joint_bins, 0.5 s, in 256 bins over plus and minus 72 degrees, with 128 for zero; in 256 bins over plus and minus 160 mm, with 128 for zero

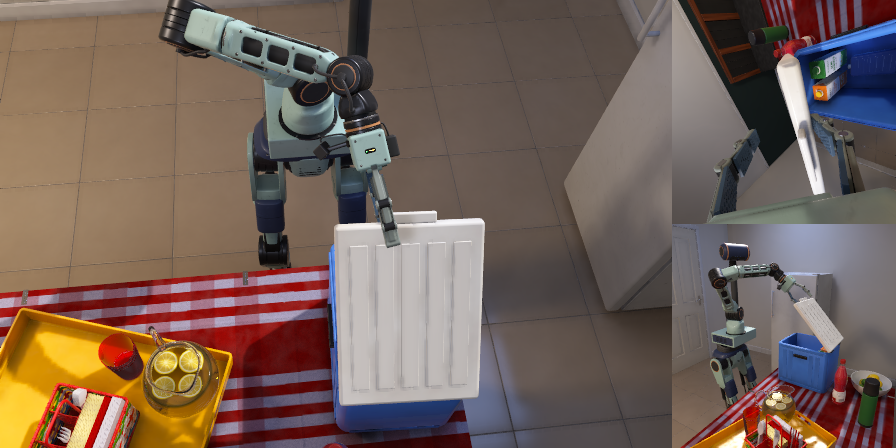R joints 74 46 125 116 -75 60 -24, 534 106 587, 74 18 -64, -66 5 -75, 89. Torso joints 430. Camera 1095 -66 1602, -50 7 -86, 10 99 2

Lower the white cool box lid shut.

117 100 119 141 139 140 156 222 128
